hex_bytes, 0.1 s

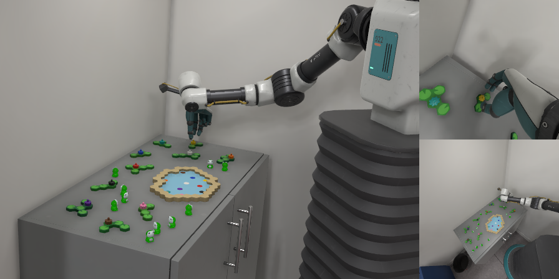R -14 561 1801, 0 100 0, 35 0 94, 34, tips 15 22 124, 24 71 125, 6 72 125, -10 40 66, -22 39 60. Base. Camera 607, 2 31 95, 100 -7 0

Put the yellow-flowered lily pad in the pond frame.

80180181F809812800A30800800800800800800800800800800800800800800800800800800
